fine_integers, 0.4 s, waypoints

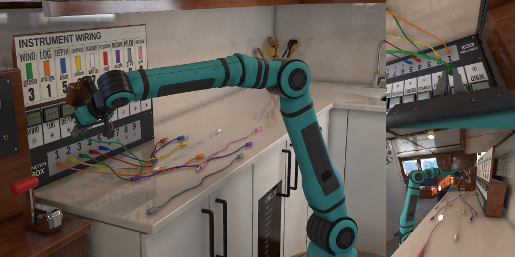R 732 544 173, 75 -14 -65, 18 98 0, 12. Camera -210 1647 541, 44 -86 -25, -89 -45 -2
73215,54374,17314,2012,22655,-954,1229

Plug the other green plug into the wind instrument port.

78231,60701,16885,769,22641,-384,22
